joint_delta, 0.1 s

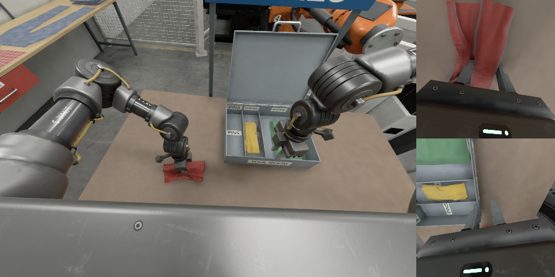R joints 110 36 -114 143 -70 1 96, 356 -237 1031, 0 0 -100, -99 -14 0, 24. L joints 84 12 -125 116 -59 -20 105, 368 127 834, 0 0 -100, 100 9 0, 49. Torso joints 810. Base. Head 2 58. Camera 119 2 1492, 53 2 -85, 4 -100 0

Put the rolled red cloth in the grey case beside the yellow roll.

L500502500498501499496490 E501500
